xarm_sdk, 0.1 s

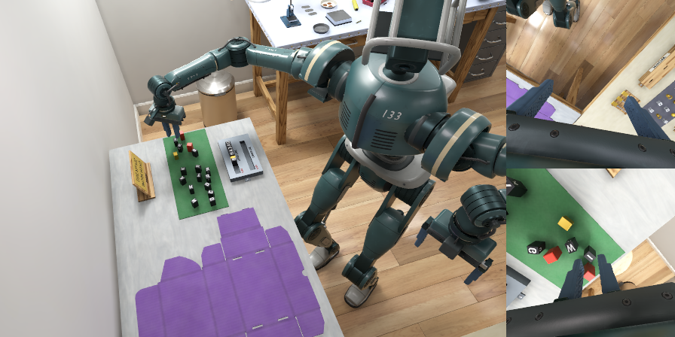R 438 -562 61, 0 0 -100, 55 -84 0, 23. L 292 356 240, 0 0 -100, 0 100 0, 110. Base. Camera 835 390 1031, -40 -50 -77, -75 66 -4
right.set_servo_cartesian([437.8, -562.4, 60.9, -179.9, 0.1, 33.1])
right.set_gripper_position(178)
left.set_servo_cartesian([291.8, 355.9, 240.4, -180.0, 0.0, -179.9])
left.set_gripper_position(850)
base.move(0.0, 0.0, 0.0)

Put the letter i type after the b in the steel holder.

right.set_servo_cartesian([439.7, -562.9, 60.9, -179.9, 0.1, 12.1])
left.set_servo_cartesian([291.7, 355.9, 240.5, -180.0, 0.0, -179.9])
base.move(-0.1, -0.1, 0.0)
